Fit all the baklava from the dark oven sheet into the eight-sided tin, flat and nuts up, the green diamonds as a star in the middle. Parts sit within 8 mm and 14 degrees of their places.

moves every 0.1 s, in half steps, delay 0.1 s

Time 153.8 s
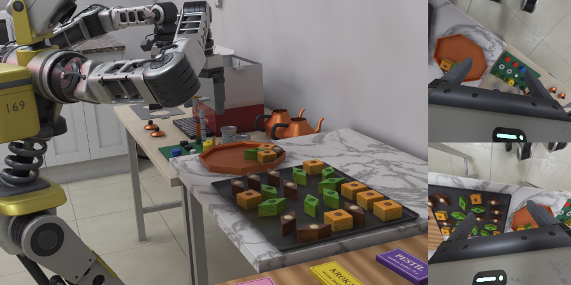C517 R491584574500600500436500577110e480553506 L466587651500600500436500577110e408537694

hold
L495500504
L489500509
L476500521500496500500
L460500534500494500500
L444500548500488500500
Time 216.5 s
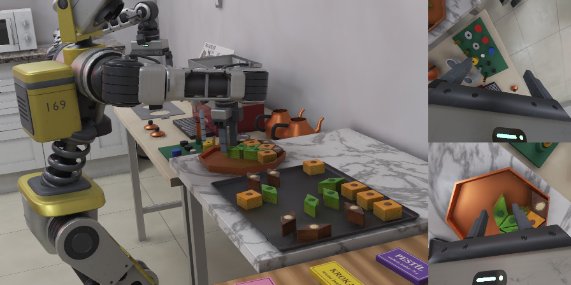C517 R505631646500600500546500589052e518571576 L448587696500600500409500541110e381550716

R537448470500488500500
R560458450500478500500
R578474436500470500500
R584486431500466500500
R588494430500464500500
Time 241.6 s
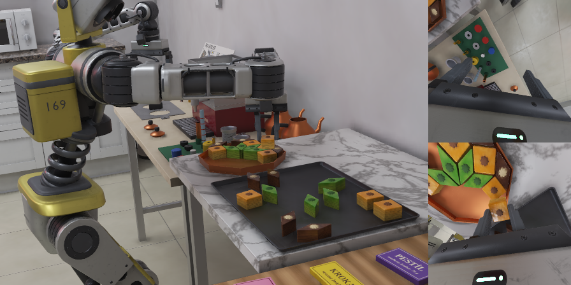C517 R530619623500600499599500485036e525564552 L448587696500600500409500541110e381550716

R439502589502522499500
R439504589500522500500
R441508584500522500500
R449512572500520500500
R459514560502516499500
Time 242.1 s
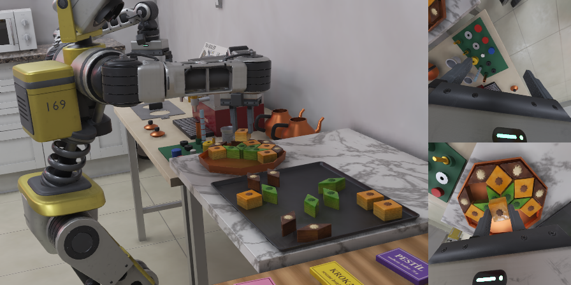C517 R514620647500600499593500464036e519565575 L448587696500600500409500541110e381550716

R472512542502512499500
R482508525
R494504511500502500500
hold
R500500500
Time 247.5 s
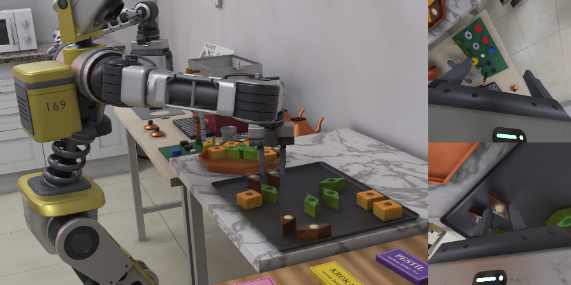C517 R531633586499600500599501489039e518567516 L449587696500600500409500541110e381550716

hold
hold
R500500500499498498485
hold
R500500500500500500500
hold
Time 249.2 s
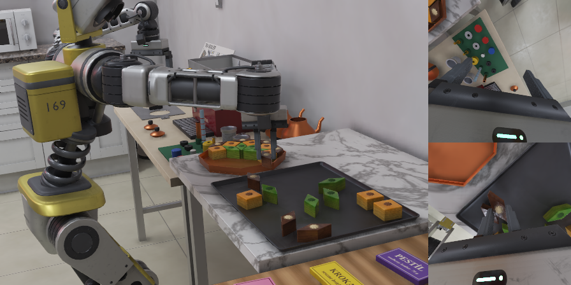C517 R524621593500600500599500487026e521563523 L448587696500600500409500541110e381550716

R428494588500516500500
R428498588501516502500
R427500586501514502500
R427500586500514500500
R427502586500514500500
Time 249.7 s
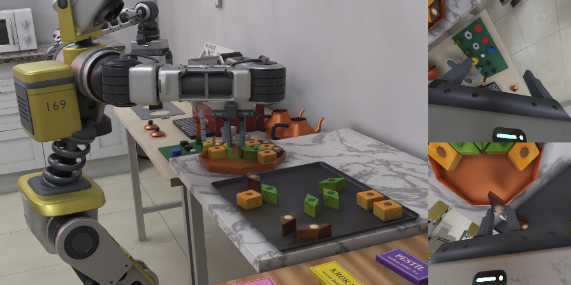C517 R505620616500600500597500475026e525565550 L449587696500600500409500541110e381550716

R429506585500514500500
R437512575502512499500
R449516561502510499500
R465514542503508501500
R477510524
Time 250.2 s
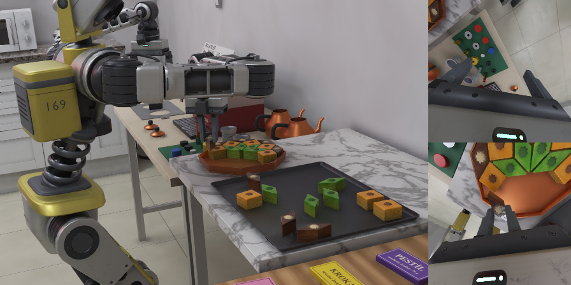C517 R490622634501600500594499465026e521567570 L448587696500600500409500541110e381550716

R489504511500502500500
hold
hold
hold
hold
R502510499
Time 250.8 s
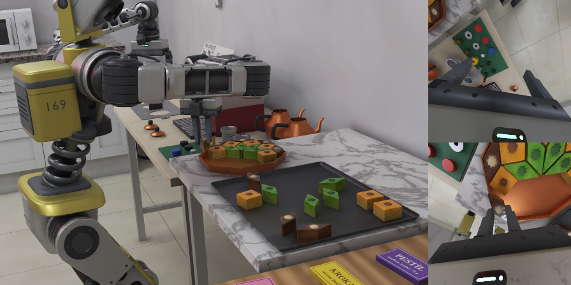C517 R487623638500600500593500462026e520568574 L448587696500600500409500541110e381550716

R502522499
R502530499
R500532500
R499530503500506500500
R497526503500512500500
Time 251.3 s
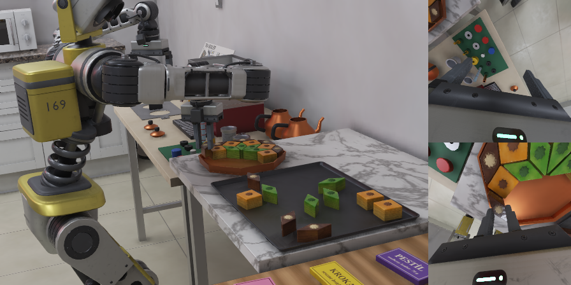C517 R487629638500600500593500462026e519570573 L448587696500600500409500541110e381550716

R497520503500510500500
R499512503502506499500
R500506500
R500502500
hold
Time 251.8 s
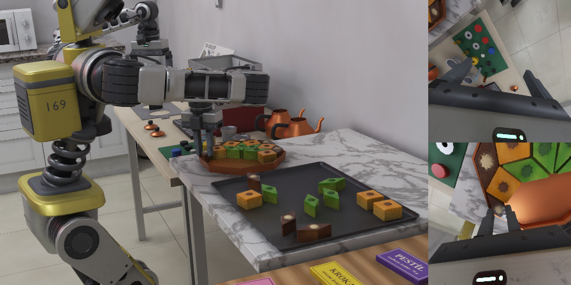C517 R487633638501600500590500456026e519573574 L448587696500600500409500541110e381550716

hold
R500502500500500500526
hold
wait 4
R500490500
R499478498
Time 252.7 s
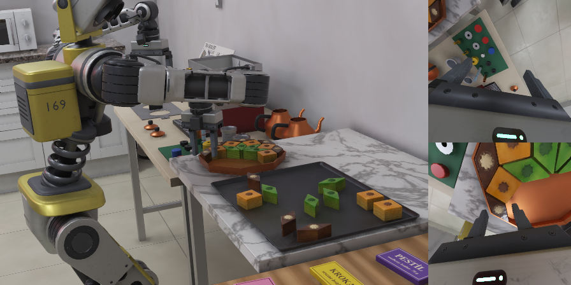C517 R487633638501600500590500456052e519573574 L448587696500600500409500541110e381550716

R503462490
R508452477501496502500
R515452453498488501500
R523462428498478501500
R528476409500472500500e523478407
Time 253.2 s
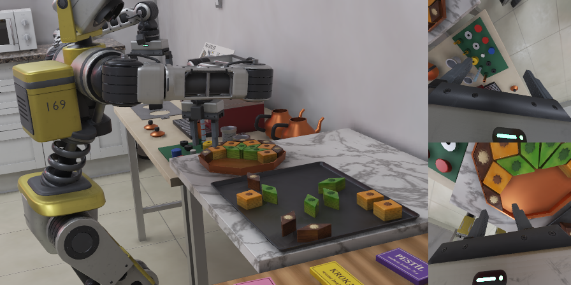C517 R489624633500600500592500460052e521568569 L448587696500600500409500541110e381550716

R533486400500468500500e517484394
R532494398500466500500e509486389
R532500398498466501500
R532500398498466501500
R532502398498466501500
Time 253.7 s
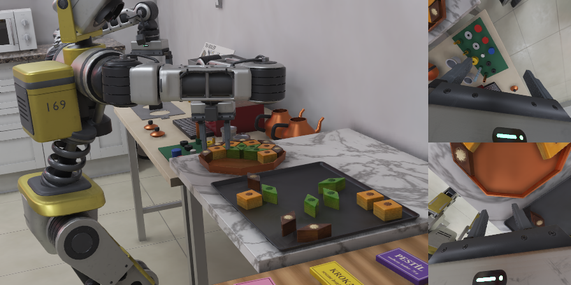C517 R498620605500600500600500491052e524564534 L448587696500600500409500541110e381550716

R532502398500466500500
R534500398499466498500
R534500398499466498500
R532502398498466501500
R532506398498466501500
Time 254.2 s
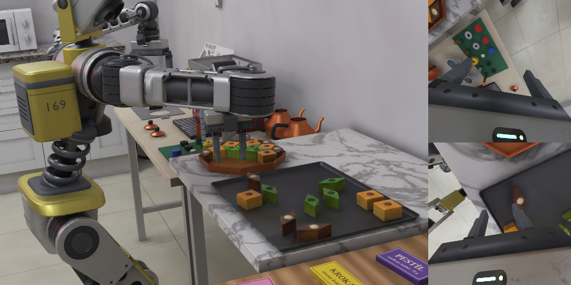C517 R506620580500600501598499519052e514563508 L448587696500600500409500541110e381550716

R532510403498466501500
R526514416500470500500
R522518433499476498500
R515516453497484499500
R510512472498490501500
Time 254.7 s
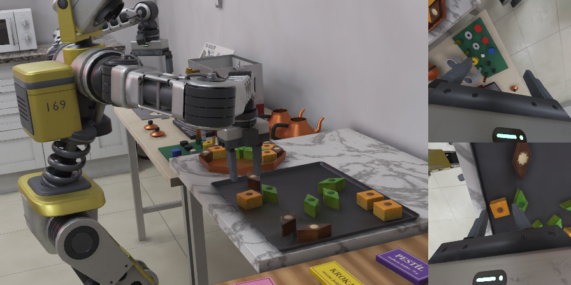C517 R513623557500600501589500545052e495561487 L448587696500600500409500541110e381550716

R504506488500494500500
hold
hold
hold
R501514502
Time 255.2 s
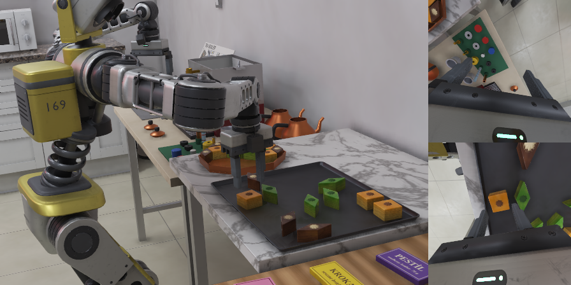C517 R514625553500600500587500549052e492561485 L448587696500600500409500541110e381550716

R500528500
R500538500
R500538500
R500532500
R500522500
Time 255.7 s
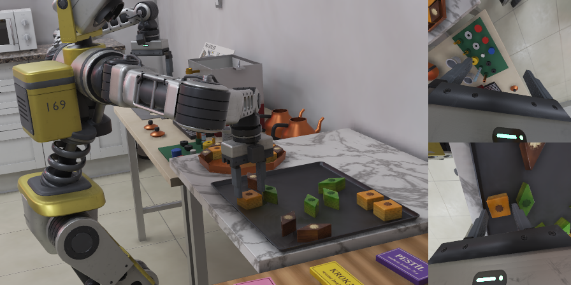C517 R514632553500600500587500549052e494562486 L448587696500600500409500541110e381550716

R500510500
hold
R500500500
hold
R500500500500500500483
hold
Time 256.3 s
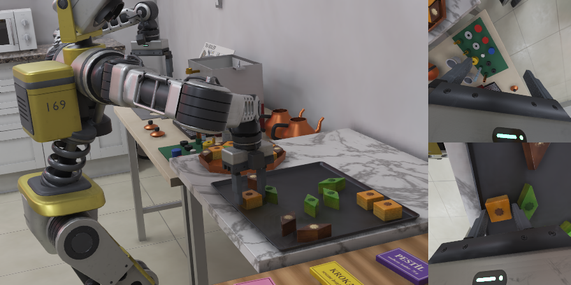C517 R514635553500600500587500549052e494562486 L448587696500600500409500541110e381550716

hold
hold
hold
hold
R500490500
R500476500
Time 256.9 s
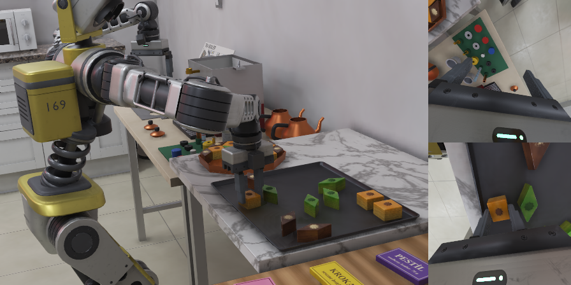C517 R514635553500600500587500549036e494562486 L448587696500600500409500541110e381550716

R500460504
R498450512
R493452535500498500500
R484462562500492500500
R480474588498484501500e578502570 Le500502500
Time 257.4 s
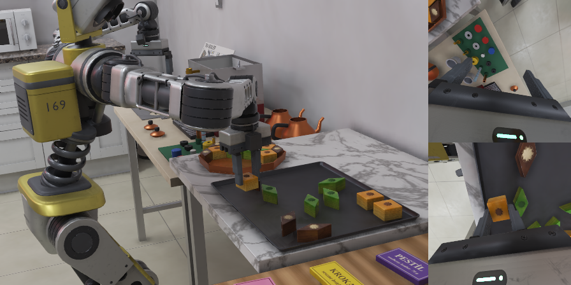C517 R513624558500600500586499550036e495561487 L448587696500600500409500541110e381550716

R477484602500478500500e587500592
R475492609500476500500
R473498610501474502500
R474500612501474502500
R474500612500474500500
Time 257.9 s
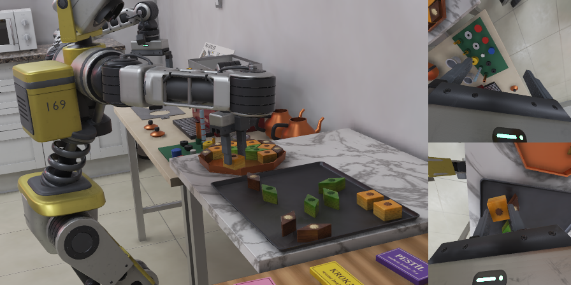C517 R507621586500600500574501567036e516563512 L448587696500600500409500541110e381550716

R473500610502474499500e536502621
R473502610502474499500e523498622
R475504609502474499500
R474506607500476500500
R478510595500478500500
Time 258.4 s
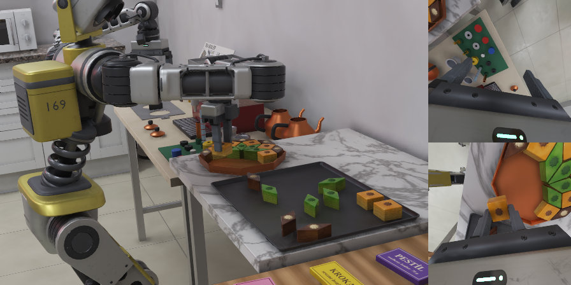C517 R500621615500600499556500583036e525564545 L449587696500600500409500541110e381550716

R482514578503482501500
R488514555503486501500
R494510533502492499500
R497504514
hold
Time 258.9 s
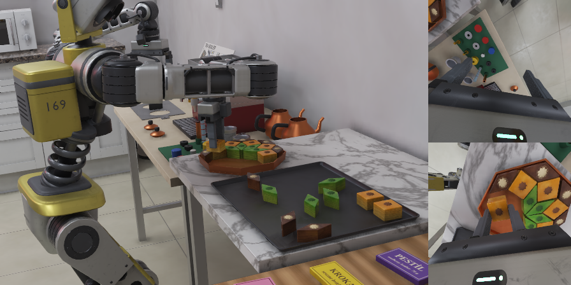C517 R496624631500600500545500589036e523566564 L448587696500600500409500541110e381550716

hold
R501512497
R501522497500498500500
R499530498
R500530500
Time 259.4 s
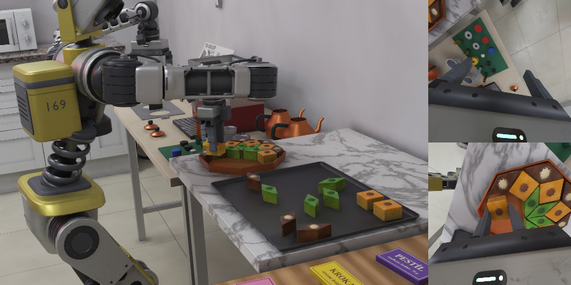C517 R496627631500600500545500589036e523567564 L448587696500600500409500541110e381550716

R498530501
R498526501
R498520501
R499512503
R498506501
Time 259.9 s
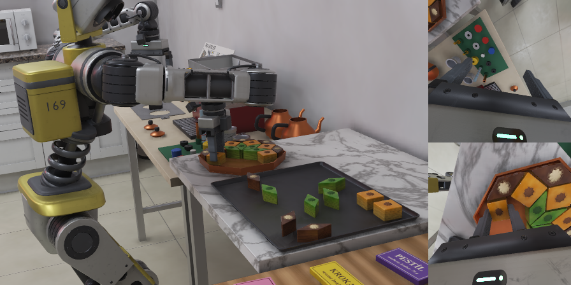C517 R496634631500600500545500589036e522571564 L448587696500600500409500541110e381550716

hold
hold
hold
R500502500500500500513
hold
hold
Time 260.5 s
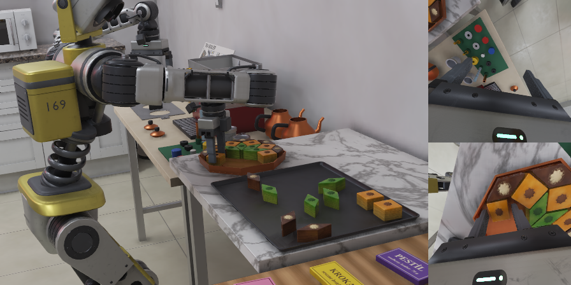C517 R496635631500600500545500589049e522571564 L448587696500600500409500541110e381550716

hold
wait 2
R500488500
R502476499
R506458493500502500500
R511448485500504500500
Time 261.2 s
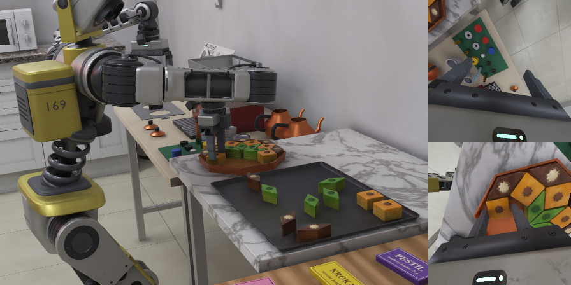C517 R496631631500600500545500589049e522570564 L448587696500600500409500541110e381550716

R528450463500510500500
R547460440500518500500
R562472423500528500500
R566484417500536500500
R569494414498538501500
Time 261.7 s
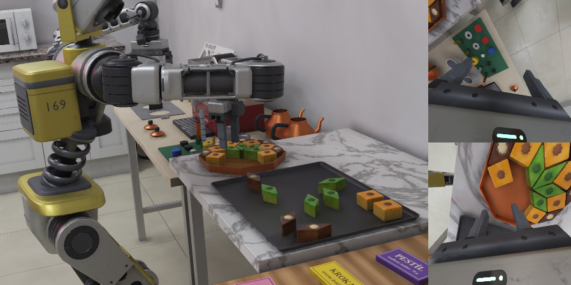C517 R508620615500600501562499579049e525564544 L448587696500600500409500541110e381550716

R569500414498538501500
R568500412500538500500
R568500412500538500500e477490412
R569500414500538500500
R569500414500538500500
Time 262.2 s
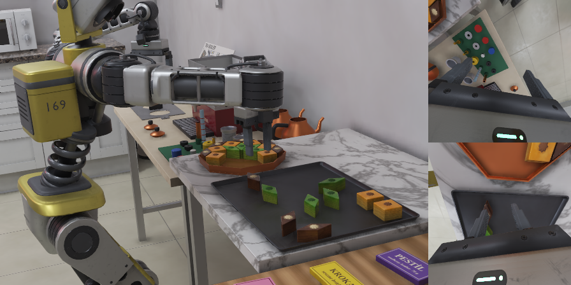C517 R527620592500600501585500552049e520562519 L448587696500600500409500541110e381550716

R568502412498538501500
R569502414498538501500
R569500414499538498500
R569500414499538498500
R567504415500538500500
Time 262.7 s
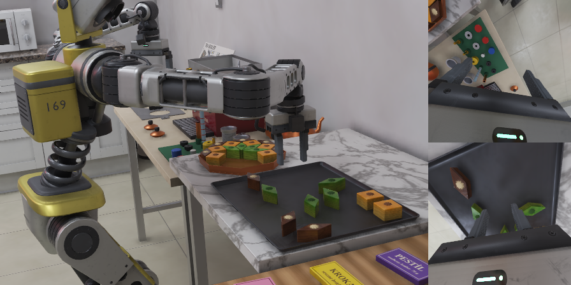C517 R545620568500600500598500519049e512562504 L448587696500600500409500541110e381550716

R566510417500538500500
R556516426500534500500
R547518440499526498500
R533516459497518499500
R520512475498512501500
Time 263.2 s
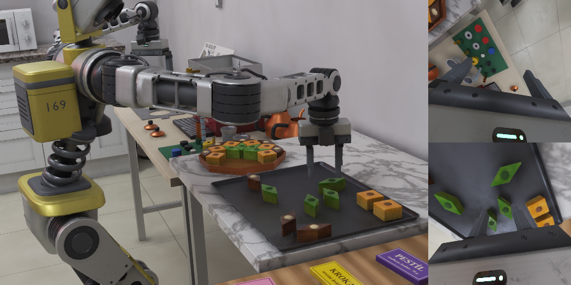C517 R558624552500600500600500493049e508563500 L448587696500600500409500541110e381550716

R509506490
hold
hold
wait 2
R500512500499500498489
R500526500
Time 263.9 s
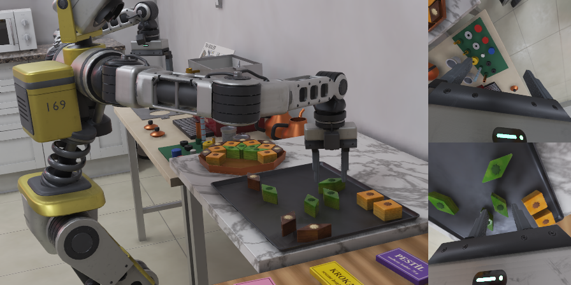C517 R560625550499600500599501490049e508563500 L448587696500600500409500541110e381550716

R500538500e504502505
R500540500
R500532500
R498524501
hold
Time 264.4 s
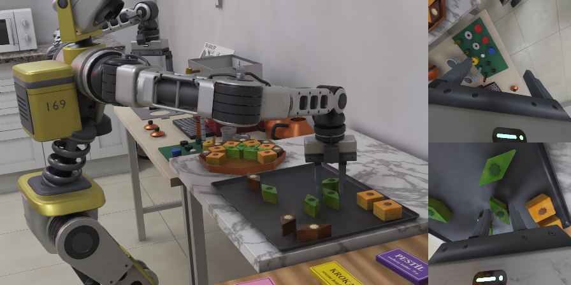C517 R560633550500600499599500490038e509564500 L448587696500600500409500541110e381550716

R500504500
hold
hold
R500500500502500499485
hold
hold
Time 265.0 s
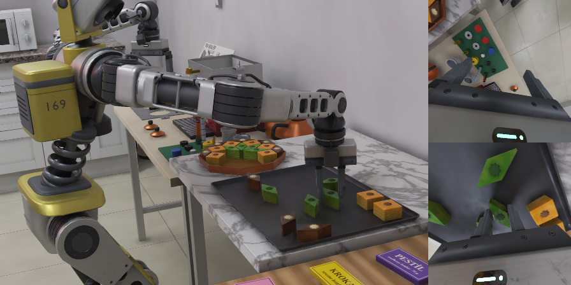C517 R560635550500600500599500490030e509565501 L448587696500600500409500541110e381550716

hold
hold
hold
R500490500
R500478500
R499462503
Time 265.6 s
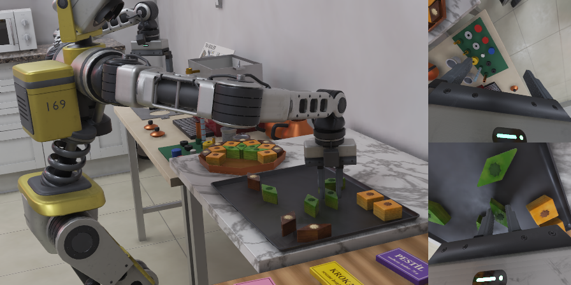C517 R560634550500600500599500490025e509564500 L449587696500600500409500541110e381550716

R495450509
R484452526500504500500
R471462546498508501500
R457474569498518501500
R448482584500528500500
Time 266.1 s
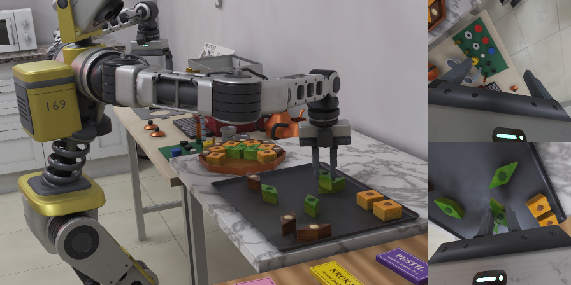C517 R556623555500600500599500487025e509562501 L448587696500600500409500541110e381550716

R441490589501536502500e524498533
R442496590501538502500e527498541
R442500590500538500500e531498550
R442500592500538500500
R442500590500538500500
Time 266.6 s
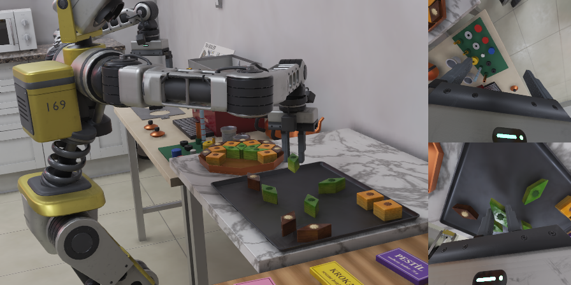C517 R542621578500600500591500458025e516562511 L449587696500600500409500541110e381551716

R442500590503538501500
R442502590503538501500
R442500592500538500500
R442500590500538500500
R442500590500538500500
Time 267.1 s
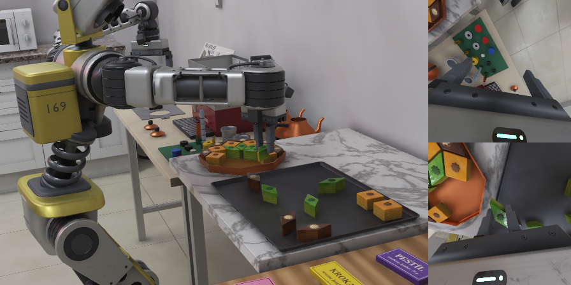C517 R526621602500600500571500430025e523564530 L449587696500600500409500541110e382551716

R442504590501536502500
R445508587501536502500
R453512575500532500500
R460512561502526499500
R472512542502518499500
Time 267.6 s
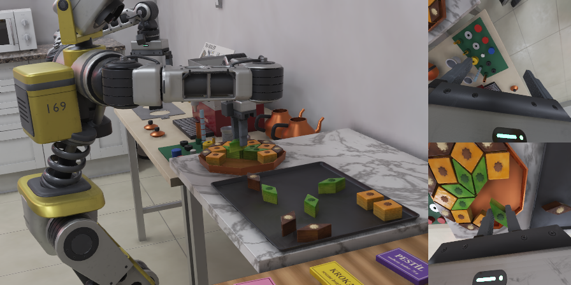C517 R511622625500600499545500411025e525566554 L448587696500600500409500541110e382551716

R484510524500512500500
R494506511
hold
hold
hold
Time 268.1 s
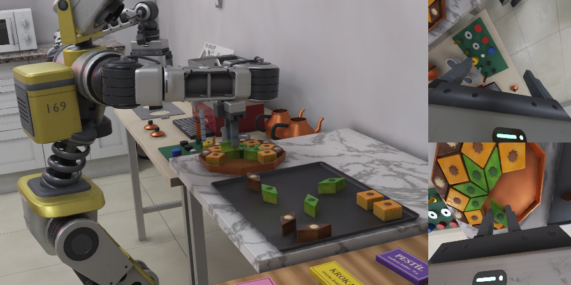C517 R507625632500600500536500407025e523567562 L448587696500600500409500541110e382551716

hold
R500510500
R500520500502498499500
R500530500
R502532499
R498530501500504500500
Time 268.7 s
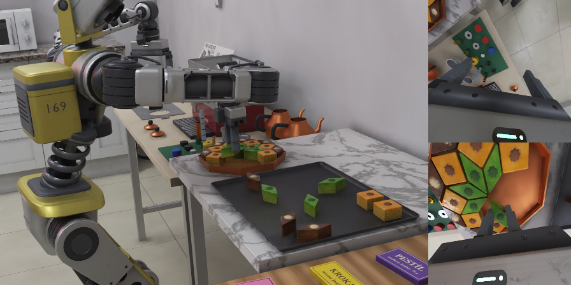C517 R507629632500600500537500407025e523569561 L448587696500600500409500541110e381551716

R496526501500508500500
R498520501500508500500
R500514500
hold
hold
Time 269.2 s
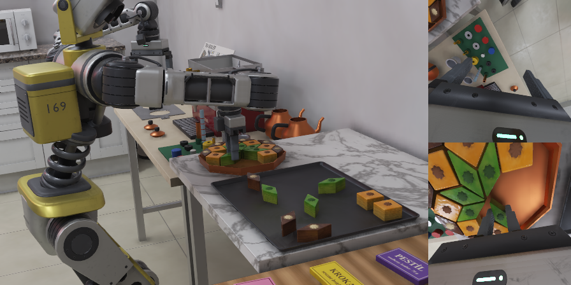C517 R507635632500600500533500405025e523573561 L448587696500600500409500541110e381551716

R500500500500500500513
hold
hold
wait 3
R500492500
R500480500
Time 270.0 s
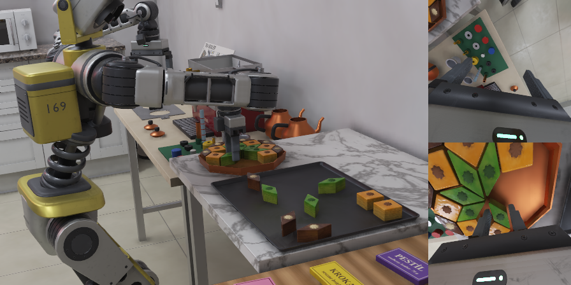C517 R507635632500600500533500405038e523573561 L448587696500600500409500541110e381551716

R503462497
R509450490
R527448470500496500500
R543456450500492500500
R559470433500490500500e508476428
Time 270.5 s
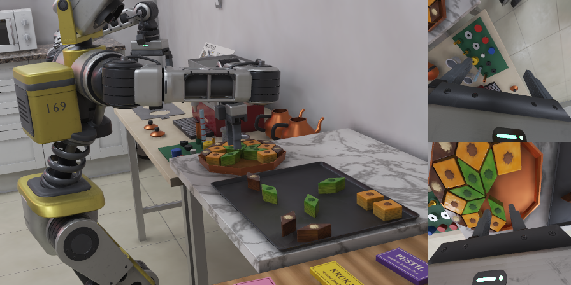C517 R509625629500600500534500406038e524568558 L448587696500600500409500541110e381551716

R567484425498488501500e504480419
R570494422498486501500
R570498422500484500500
R570498422500484500500
R571500420500486500500
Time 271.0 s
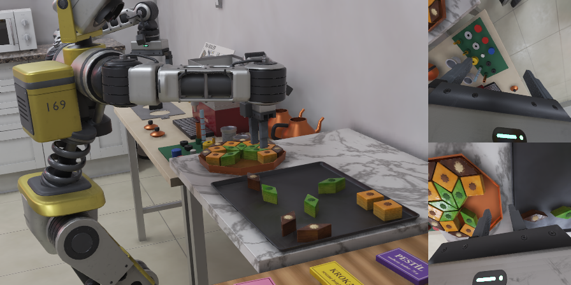C517 R527620610500600500544500410038e524564537 L448587696500600500409500541110e381550716

R571502420500486500500
R571500420499486498500
R570500422499484498500
R570502422500484500500
R570506422498486501500
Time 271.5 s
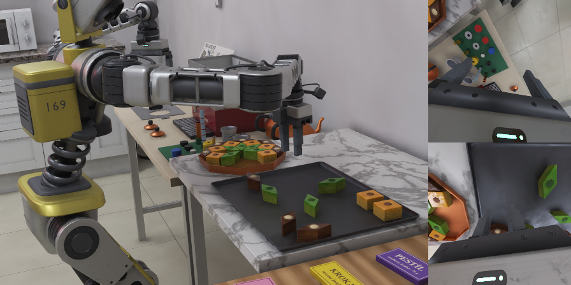C517 R547620586500600501557501418038e519563518 L448587696500600500409500541110e381550716

R566510424497486499500
R557516434499488498500
R547518446500490500500
R531514466500492500500
R518510480
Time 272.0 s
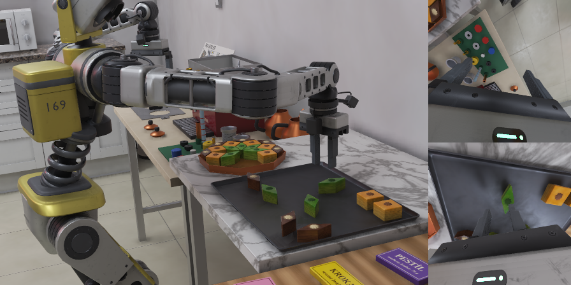C517 R561623570500600500565500424038e517564513 L448587696500600500409500541110e381550716

R509506490499498498500
hold
hold
hold
R499512503
R499524503e501498502
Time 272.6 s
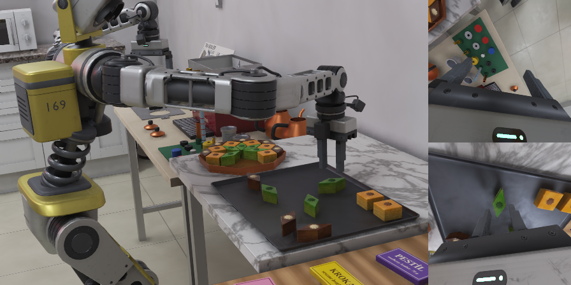C517 R564625567500600500567500426038e517565513 L448587696500600500409500541110e381550716

R501534502e501502504
R501532502
R500528500
R500520500
hold
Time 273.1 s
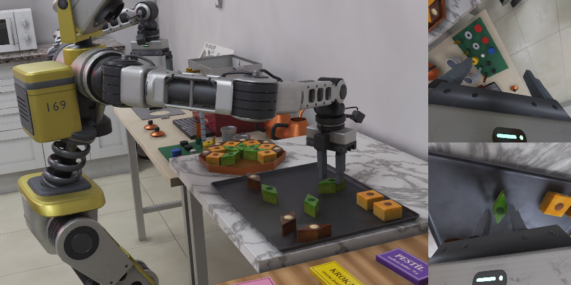C517 R564632568500600500567500426038e517566514 L449587696500600500409500541110e381550716

hold
hold
R500500500500500500485
hold
hold
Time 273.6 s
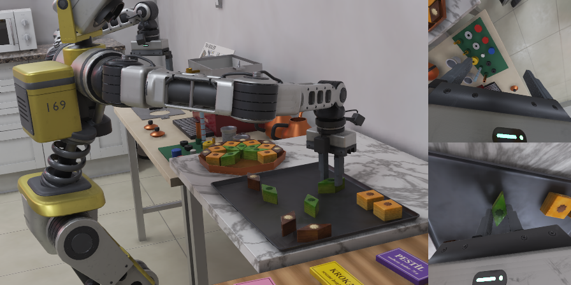C517 R564634568500600500567500426029e517566514 L448587696500600500409500541110e381550716

hold
hold
hold
R500490500
R500478500
